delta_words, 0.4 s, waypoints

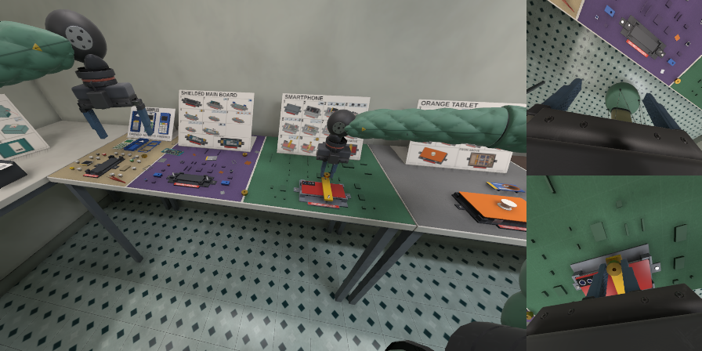R 256 428 559, 0 100 0, 97 0 -22, 25. L -386 208 464, 0 100 0, 98 0 17, 110. Base. Camera 486, 0 62 79, 100 0 0

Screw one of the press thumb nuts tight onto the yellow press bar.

R down 10 close 4 L right 0
